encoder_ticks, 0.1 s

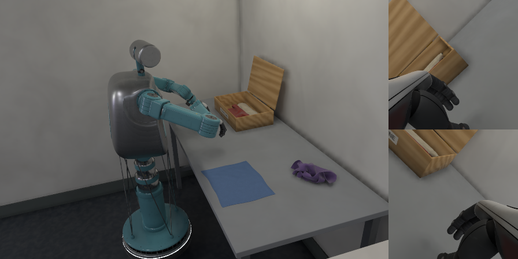R joints 77 42 -92 130 33 -88 90, 424 -129 108, -2 0 -100, 100 0 -2, 36, tips 15 22 124, 21 72 126, 4 73 125. L joints 62 42 -76 131 27 -94 80, 422 131 108, -1 0 -100, -100 0 1, 35, tips 15 -22 124, 21 -72 126, 4 -72 125. Torso joints 311. Base. Camera -89 -1682 963, 22 87 -44, 96 -28 -8
2925,2523,1001,3532,2420,1046,3076,36,15,22,124,21,72,126,4,73,125,2748,2522,1187,3539,2361,981,2959,35,15,-22,124,21,-72,126,4,-72,125,311,0,0,2048

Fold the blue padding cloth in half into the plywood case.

2925,2517,1001,3529,2422,1042,3077,36,15,21,124,21,73,125,4,73,125,2747,2527,1188,3540,2362,987,2957,36,15,-22,124,21,-72,125,4,-72,125,311,-6,-26,2049
